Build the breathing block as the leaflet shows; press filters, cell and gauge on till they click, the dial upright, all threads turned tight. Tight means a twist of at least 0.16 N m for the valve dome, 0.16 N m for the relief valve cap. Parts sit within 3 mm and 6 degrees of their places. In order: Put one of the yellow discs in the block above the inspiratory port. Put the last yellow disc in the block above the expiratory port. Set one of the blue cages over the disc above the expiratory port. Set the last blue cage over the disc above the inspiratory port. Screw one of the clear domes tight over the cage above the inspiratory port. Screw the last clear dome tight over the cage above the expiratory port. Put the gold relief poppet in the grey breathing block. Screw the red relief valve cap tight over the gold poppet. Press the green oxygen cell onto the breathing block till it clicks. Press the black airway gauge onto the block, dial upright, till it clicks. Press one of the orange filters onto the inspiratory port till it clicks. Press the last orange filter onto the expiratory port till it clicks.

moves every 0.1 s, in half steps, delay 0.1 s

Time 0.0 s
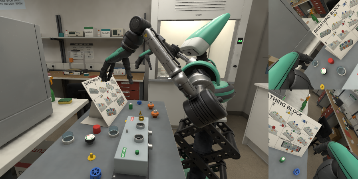C516 R515530499500600500412500548096t515488623i521606624m504606625r487607622l472604602e584500556 L481530387499600499588500452096t515512623i521394624m504394625r487393622l472396602e551543345

hold
R502492498 L502492500e489504506
R502476498e498488498 L502476498e478502510
R502458498e501476496 L502458498e471492514
R502450498e501468494 L502450500e473480515
R502460500e501470496 L502460502e476480516
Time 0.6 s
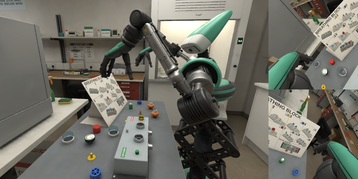C516 R516525499500600500412500548096t515488623i521606624m504606625r487607622l472604602e584498555 L482524387499600500588501452096t515512623i521394624m504394625r487393622l472396602e548542347

R498474502e500480498 L497474504e478490518
R496492501e498494500 Le480504516
hold
L498502502
hold
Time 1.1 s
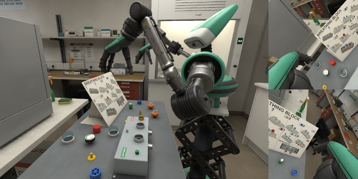C516 R515521499500600500412500548096t515488623i521606624m504606625r487607622l472604602e584494555 L481520387499600499588500453096t515512623i521394624m504394625r487393622l472396602e543541350

R502498500
hold
L499498504500502500500
L497500514498508502500
L496500530493518503500
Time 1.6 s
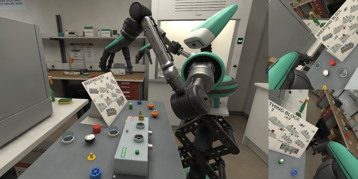C516 R515521499500600500412500548096t515488623i521606624m504606625r487607622l472604602e584494555 L481520388499600499588500452096t515512623i521394624m504394625r487393622l472396602e543540350

L495502546491526504500e489486504
L494504562489536504500
L495510575489544504500
L499518586487550504500
L504526591487554502500e489460502
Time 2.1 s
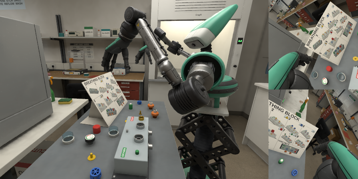C516 R515521499500600500412500548096t515488623i521606624m504606625r487607622l472604602e584494555 L480521401495599491571497429096t515512623i521394624m504394625r487393622l472396602e541535350

L508534591488558500500e489456504
L513544588490558498500e493454505
L518550581495554497500
L523560570497550493500
L525562556500546490500e508452500
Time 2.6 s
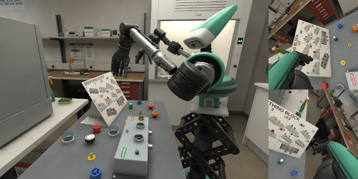C516 R515521499500600500412500548096t515488623i521606624m504606625r487607622l472604602e584494555 L483532422490598484530488405096t515512623i521394624m504394625r487393622l472396602e539523351

L524566542504538489500e515452497
L521562527508530489500e519456496
L520560514510522490500e522462494
L516556503510514490500e524462495
L511548496512506492500e527460495
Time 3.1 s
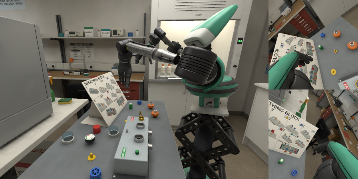C516 R515521499500600500412500548096t515488623i521606624m504606625r487607622l472604602e584494555 L488548430496599490502490401096t515512623i521394624m504394625r487393622l472396602e542511350

L506542489511502494500e527466495
L503536484511498496500e526474495
L501530484509496498500e521480496
L501522486506496499500e519482498
L502516488504496499500
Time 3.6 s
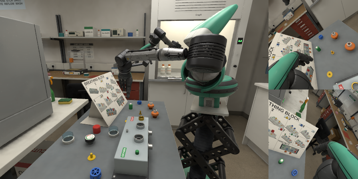C516 R515521499500600500412500548096t515488623i521606624m504606625r487607622l472604602e584494555 L490558428500600499501499400096t515512623i521394624m504394625r487393622l472396602e549503349

hold
L500502498
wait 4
Lr500503501
Li501500500m501500500r500525500l501510505
Li502500500m502500500r501555484l504540505
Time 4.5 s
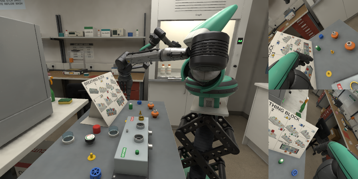C516 R515521499500600500412500548096t515488623i521606624m504606625r487607622l472604602e584494555 L490559426500600500503500400096t515512623i521394624m504394625r487394622l472396602e550502349

Li502500500r502558458l507562483
Lr502537447l506551456
Ll503523457
Ll500501476
Lr500500496l500499492
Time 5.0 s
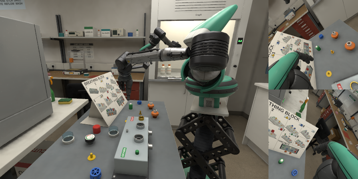C516 R515521499500600500412500548096t515488623i521606624m504606625r487607622l472604602e584494555 L490559426500600500503500400096t515512623i523394624m506394625r490460571l479462569e550502349

L497500493500498500500t500497501i500506501m500503500l500500496
L485510474500494500500t500491501i500512501m500509500
L470522449500490500500t500489501i501514501m500512500
L454536423500486500500t500489500i501512500m500512500
L444546405500484500500t500489500i500511500m500512500e505506495
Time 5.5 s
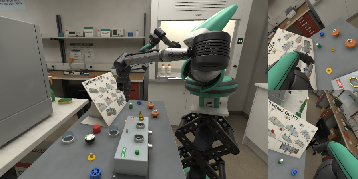C516 R515521499500600500412500548096t515488623i521606624m504606625r487607622l472604602e584494555 L487561422500600500506500400085t515504624i523406626m506402625r490460567l478461560e551502348

L437554396500484500500t500487500i500511500m500512500e496510497
L436556393500484500500t500486500i500511500m500512500
L436558391500484502500t500488500i500512500m500512500
L436558391498484502500t500490500i500512500m501512500
L436558391498484502500t500491500i500511500m501512500
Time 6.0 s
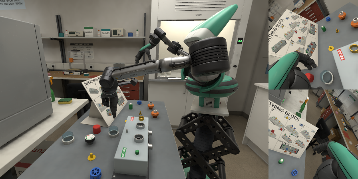C516 R515521499500600500412500548096t515488623i521606624m504606625r487607622l472604602e584494555 L472574396500600501520501402047t515485624i524424626m506421625r490460567l478461560e550507347

L437556396498484500500t500491500i500506500m500507500
L445550407498484500500t500492500i500503500m500505500
L454542423498486500500t500496500i500501500m500504500
L463534441498490502500t500500499i500502500m500501500
L474526458500492502500t501489497i499507498m500506498r500500498l501499498
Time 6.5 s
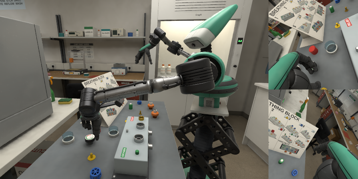C516 R515521499500600500412500548096t515488623i521606624m504606625r487607622l472604602e584494555 L457587372501600500533500406024t515473625i524435626m507434625r490460567l478461560e542520349

L486514477t500498500i500500499m500501500r500500499l501500500
Li500498500
Lm500498501r500500501
L500498502
hold
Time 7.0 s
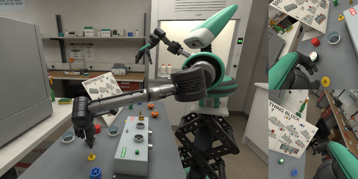C516 R515521499500600500412500548096t515488623i521606624m504606625r487607622l472604602e584494555 L454591366500600500536500407020t515470624i524436625m507436625r490460566l479461560e539525350

hold
L500508498
L501524494
L501538494
L501544496
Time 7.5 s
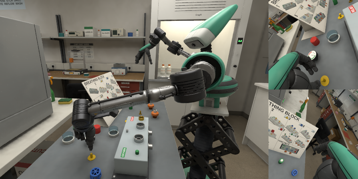C516 R515521499500600500412500548096t515488623i521606624m504606625r487607622l472604602e584494555 L454594365500600500536500407020t515471624i524435625m507435625r490460566l479461560e539526351

L500542498
L500536500t500499500m500501500
L500526500t500495500i500504500m500505500
L502516500
L500508500t500495500i500505500m500505500
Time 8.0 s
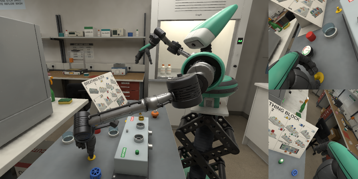C516 R515521499500600500412500548096t515488623i521606624m504606625r487607622l472604602e584494555 L454603365500600500536500407016t515468624i524437625m507438625r490460566l479461560e537531352

L500502500t500496500i500505500m500505500
Lt500496500i500505500m500505500
Lt500496500i500505500m500506500
Lt500496500i500505500m500506500
Lt500499500i500501500m500501500
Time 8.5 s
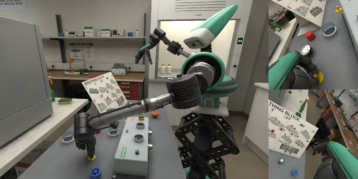C516 R515521499500600500412500548096t515488623i521606624m504606625r487607622l472604602e584494555 L454604365500600500536500407004t515463625i524444626m507446626r490460566l479461560e537531352

Lt500494498i499502499m499502498r500500498l500500498
Lr500500497l500500497
Lt500493498i499504499m500504499
Lm500503499r500500497l501500497
Ll501499498
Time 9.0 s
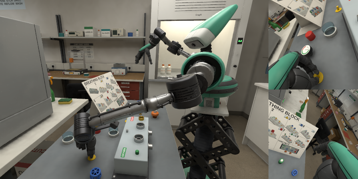C516 R515521499500600500412500548096t515488623i521606624m504606625r487607622l472604602e584494555 L454604365500600500536500407001t515462624i524444626m506447626r490460563l479461557e537531352

L502494500r500499498
L506474501500504500500
L514450501500510500500i499504498r500499498l500499499
L532430504500526500500
L554424507500542500500
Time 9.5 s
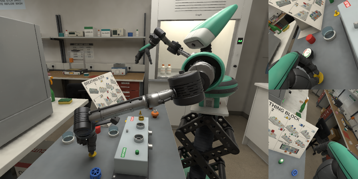C516 R515521499500600500412500548096t515488623i521606624m504606625r487607622l472604602e584494555 L455597365500600500532500405001t515462624i524445626m506448625r490459561l479460555e538528351

L571424510500554498500
L582426510500558498500
L589430512502558498500
L593434513502558498500
L597442515503560496500
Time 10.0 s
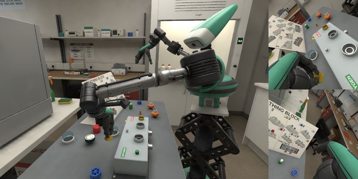C516 R515521499500600500412500548096t515488623i521606624m504606625r487607622l472604602e584494555 L474579368500600500487500401001t515462624i524445625m506448625r490459560l479459554e546513348

L597448515503562496500
L597462514503564496500
L591478512502562498500
L573504511502554498500e520476502
L549526508502542498500
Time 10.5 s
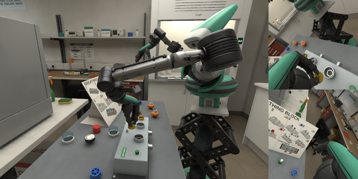C516 R515521499500600500412500548096t515488623i521606624m504606625r487607622l472604602e584494555 L497570371501600500439501421001t515462624i524445625m506448625r490459560l479459554e556501347

L526542503501524496500
L510542502500510498500
L504528501t501494498m500501500
hold
hold
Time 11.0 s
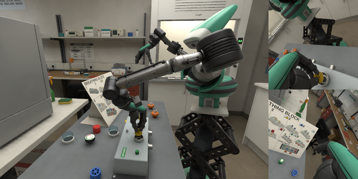C516 R515521499500600500412500548096t515488623i521606624m504606625r487607622l472604602e584494555 L502578372502600501427502431001t515462624i524445625m506447626r490459560l479459554e556501347

L500498500t501495499
hold
L498502498
L499506494
L501510494
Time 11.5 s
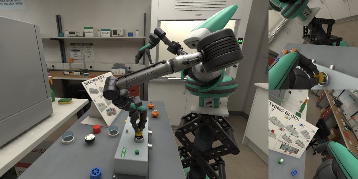C516 R515521499500600500412500548096t515488623i521606624m504606625r487607622l472604602e584494555 L502578372502600501427502431001t515462625i524445625m506447626r490459560l479459554e556501347

L502510498
L502512500
L500512500
L500512500
L500512500
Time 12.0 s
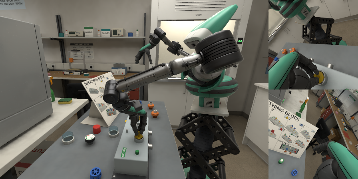C516 R515521499500600500412500548096t515488623i521606624m504606625r487607622l472604602e584494555 L502581371502600501428502431001t515462625i524445625m506447626r490459560l479459554e555502347

L500512500
L500510500
L500506500
hold
hold
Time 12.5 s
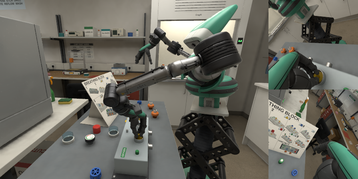C516 R515521499500600500412500548096t515488623i521606624m504606625r487607622l472604602e584494555 L502584371502600501427502431001t515462625i524445625m506447626r490459560l479459554e555503346

hold
Lt501497499i500502499
Lt500499500i500501500m500501500
Lt500501500i500499500m500499500
Lt500502500i500498500m500498500
Lt500502500i500498500m500497500
Lt500503500i500497500m500497500
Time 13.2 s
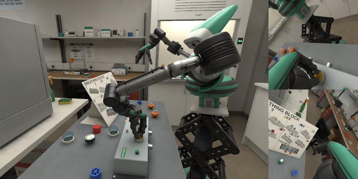C516 R515521499500600500412500548096t515488623i521606624m504606625r487607622l472604602e584494555 L502584371502600501427502431004t515463625i524443626m506446626r490459560l479459554e555503346

Lt500504500i500496500m500493500r500500502l500500502
Li500497500r500501503
Lt500503500
Lt500503500m500499500r500501503l500500502
L500488502t500504500i500497500m500497500r500500502
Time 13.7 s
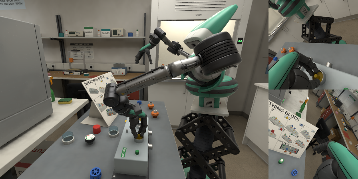C516 R515521499500600500412500548096t515488623i521606624m504606625r487607622l472604602e584494555 L502584371502600501427502431014t515467625i524439626m506439626r490460563l478459556e555503346

L498464508r500500502
L494452529r500500502l500501501
L487460565500502500500
L480480600
L474496619500502500500l501500501
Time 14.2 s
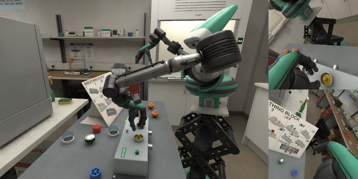C516 R515520499500600500412500548096t515488623i521606624m504606625r487607622l472604602e584494555 L501576377502600501427502431020t515471625i524436626m506436626r490460566l478460558e555503347

L473506625500502502500
L473512625l501501501
L475516625500502502500
L475520625
L475524624
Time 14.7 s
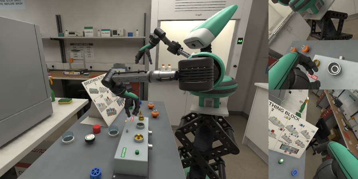C516 R515521499500600500412500548096t515488623i521606624m504606625r487607622l472604602e584494555 L494578407501600500426501433020t515471625i524436626m506436626r490460566l479461560e541520349

L473528621502502502500
L477532612
L481534594500502502500
L486534571
L490534549
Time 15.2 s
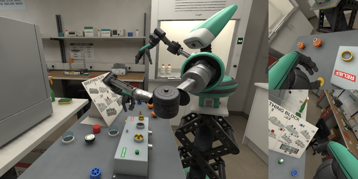C516 R515521499500600500412500548096t515488623i521606624m504606625r487607622l472604602e584494555 L489585436501600500425501433020t515471625i524436626m506436626r490460566l479461560e526546366

L496530530
L500516512502500502500
L500504502
hold
hold
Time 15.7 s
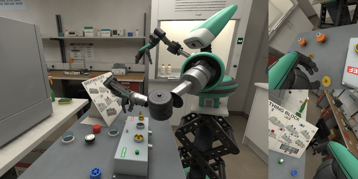C516 R515521499500600500412500548096t515488623i521606624m504606625r487607622l472604602e584494555 L487591443500600500425500433020t515471625i524436626m506436626r490460566l479461560e524551371

L499514496
L497530493
L499544494
L500546498
L500540498
